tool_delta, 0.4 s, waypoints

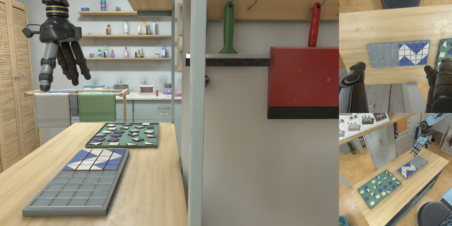R -313 56 832, 0 100 0, 10 0 99, 152, tips 0 -93 176, 30 120 161, 0 90 178, -30 120 161. Camera 364, 0 18 98, 100 0 0

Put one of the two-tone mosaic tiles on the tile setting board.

R494517517500500499482t500514500i500505495m500486500r500505495
